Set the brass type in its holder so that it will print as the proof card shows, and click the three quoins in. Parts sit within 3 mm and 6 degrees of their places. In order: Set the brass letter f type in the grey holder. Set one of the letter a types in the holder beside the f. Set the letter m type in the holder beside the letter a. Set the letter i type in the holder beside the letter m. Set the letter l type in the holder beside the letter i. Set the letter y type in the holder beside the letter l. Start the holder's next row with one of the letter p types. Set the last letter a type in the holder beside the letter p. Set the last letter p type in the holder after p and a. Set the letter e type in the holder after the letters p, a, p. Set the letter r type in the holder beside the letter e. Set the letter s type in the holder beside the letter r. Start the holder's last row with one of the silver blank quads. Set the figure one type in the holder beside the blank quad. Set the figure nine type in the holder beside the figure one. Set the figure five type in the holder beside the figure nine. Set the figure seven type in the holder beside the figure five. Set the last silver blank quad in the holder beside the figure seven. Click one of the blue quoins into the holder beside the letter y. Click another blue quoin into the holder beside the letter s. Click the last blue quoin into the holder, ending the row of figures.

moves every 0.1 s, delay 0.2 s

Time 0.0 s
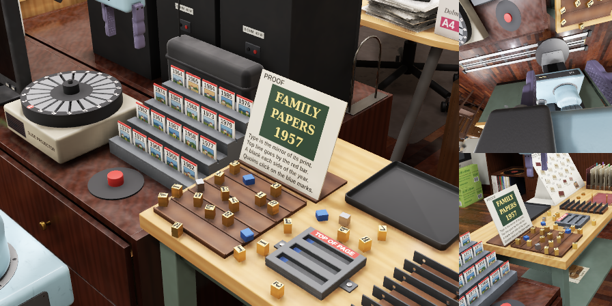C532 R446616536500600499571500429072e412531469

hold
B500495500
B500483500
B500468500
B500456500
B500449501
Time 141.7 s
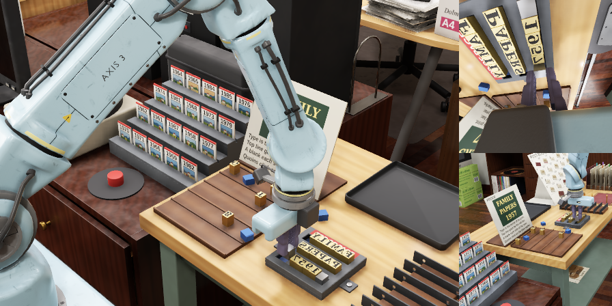C532 R524688473500600500429500429016e487564462

R501506499
R501503499
hold
hold
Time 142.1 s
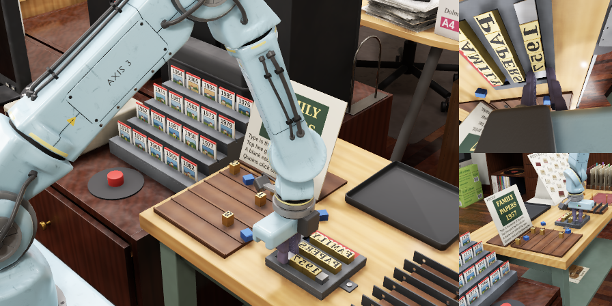C532 R525691472500600500429500429016e489566462

R500501500500500500510
R500501500500500500506
hold
hold
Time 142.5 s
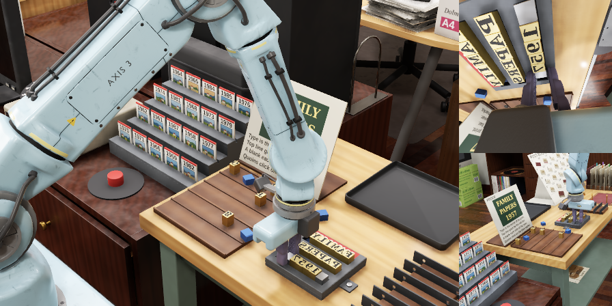C532 R525691472500600500429500429026e489566462

hold
R500497500
R501494501
R500487502
R499482505499498499500
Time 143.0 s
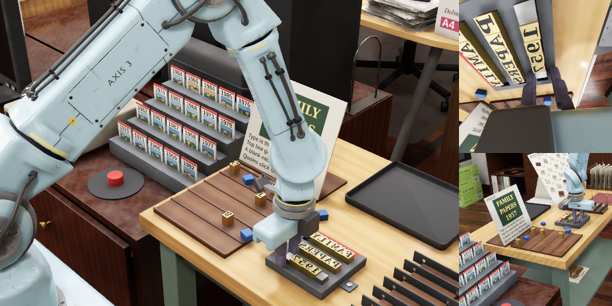C532 R525690472500600500429500429022e488565462

R495482516497492496500
R491487530495485493500
R487494543493479491500
R485498551492474488500
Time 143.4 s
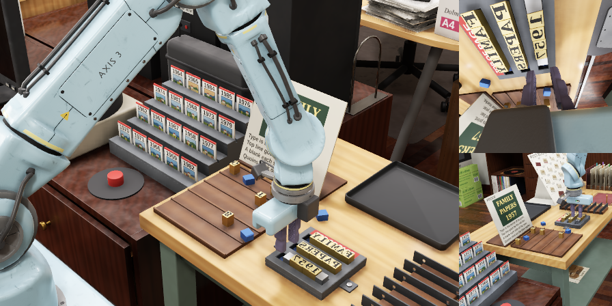C532 R523683477504600497435500424022e480561468

R483500555493472486500
R482500557494471485500
R483502557496471484500
R482503558497471484500
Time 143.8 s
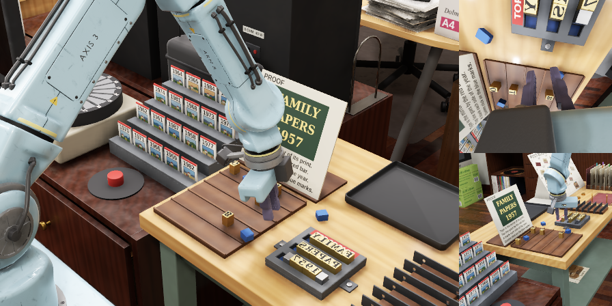C532 R516682499524597493470501405022e460564488

R483505555499471484500
R483506553501472484500
R487507542502478487500
R491506529503485491500
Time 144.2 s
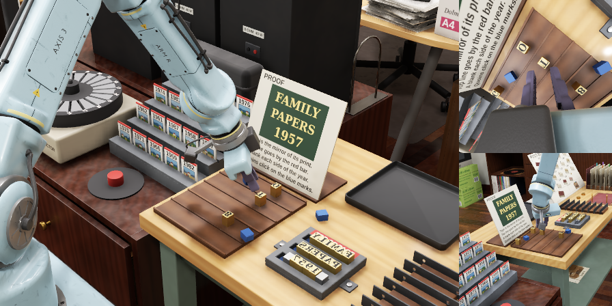C532 R508684523547588506514500401022e439573503

R496504515502492496500
hold
R500501501
R500501500500500499500
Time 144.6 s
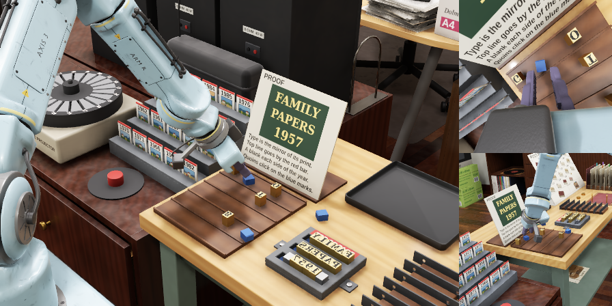C532 R505686534554582519533500406022e433577507

hold
hold
hold
R501501500
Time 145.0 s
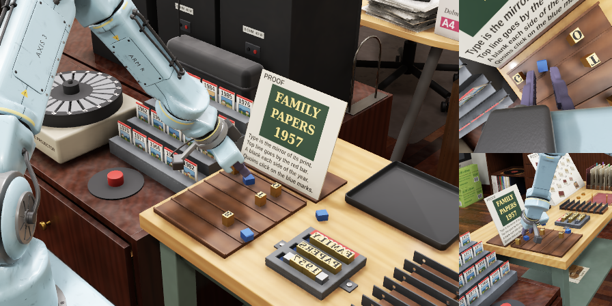C532 R505686534554582519533500406022e432578507

R501502500
R501506500
R501509500500499500500
R501510499
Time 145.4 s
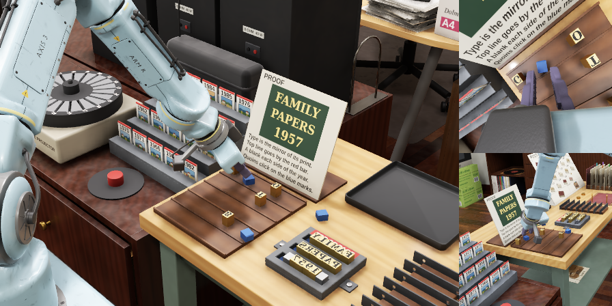C532 R505687534554582519533500406022e432579508

R500510499
R500507499
R501504499500500500478
hold
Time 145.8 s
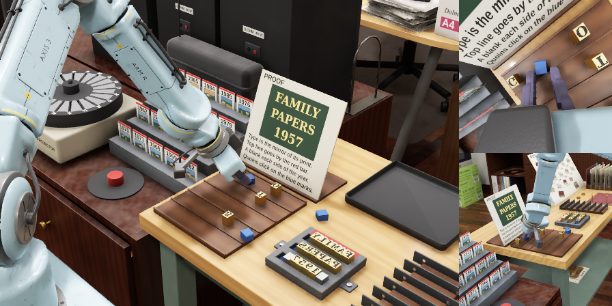C532 R505691534554582519534500406022e433582510

hold
hold
hold
hold
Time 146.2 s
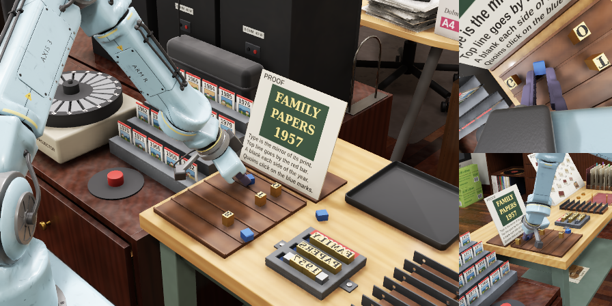C532 R505692534554582519534500406016e433582510

hold
R500497500
R500493500
R500484499500499501500
R501477497500497502500
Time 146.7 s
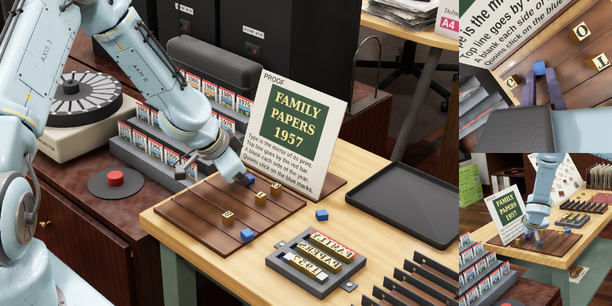C532 R505691534554582519534500406016e433581509

R503478493498493506500
R505484489496488509500
R507487487495485510500
R506491488494485510500
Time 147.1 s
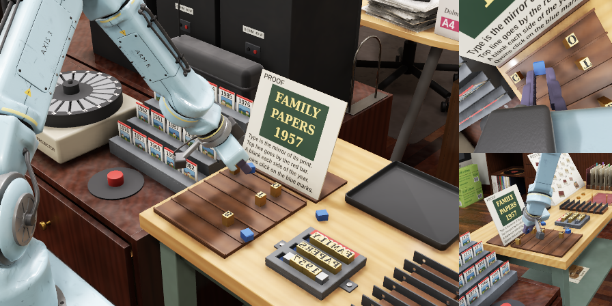C532 R506683532548585521541500409016e444568499

R506496488493485510500
R507499487492484510500
R507499486492484510500
R507499485492483510500e542502465
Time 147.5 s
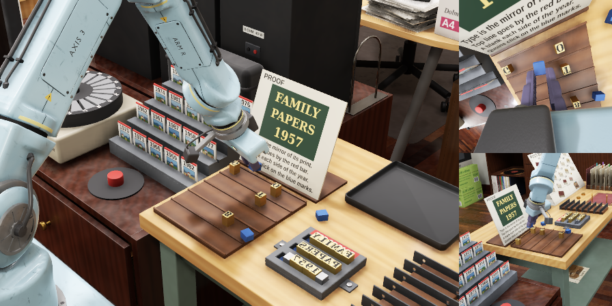C532 R509680526530593521560499420016e466562482

R509500481488478512500e541508467
R511501477483473514500
R513501473479470513500
R513500472476467511500
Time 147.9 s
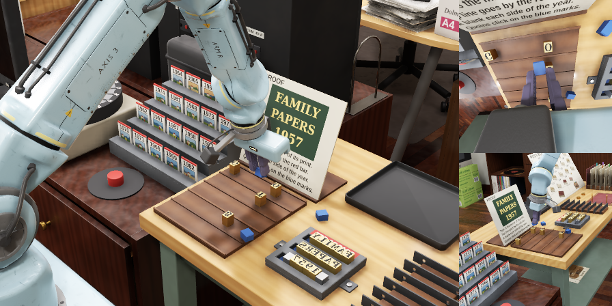C532 R513679519509599510582499442016e484565468

R514500471474465508500
R516501468471464505500
R516502467470464501500
R517503467469462496500
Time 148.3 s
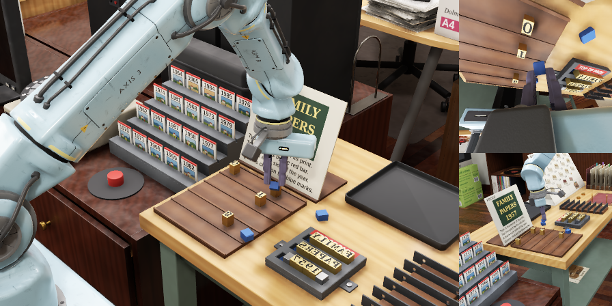C532 R519679506498597475599499489016e489572471

R517504467470462492500
R517505469473464488500
R515506473477468487500
R511506480483475489500
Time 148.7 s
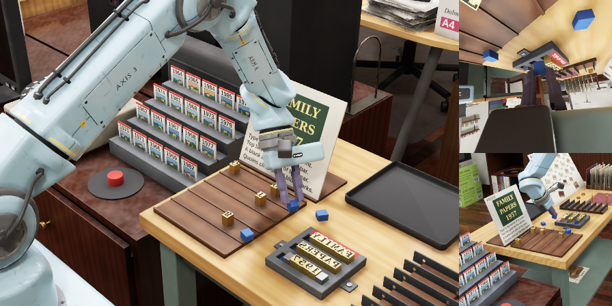C532 R527681492528577442590500544016e481576483

R507505488490484492500
R503503494496492496500
hold
hold
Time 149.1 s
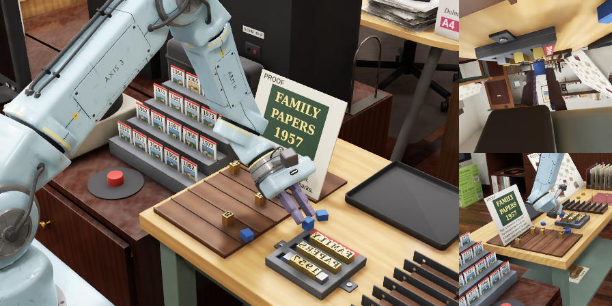C532 R531683484557558441572500570016e475579490

hold
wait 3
R501501501
R501502501
R500505500
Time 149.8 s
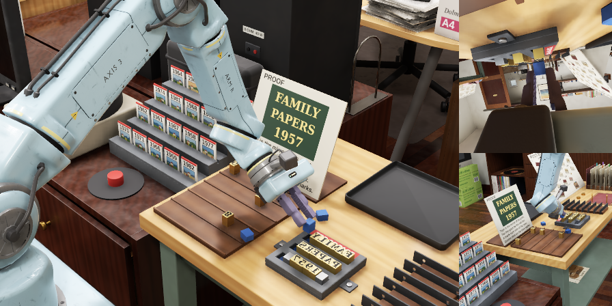C532 R531683484558558442571500570016e475579491

R500508500
R500510500
R500511500
R500510500e505509501
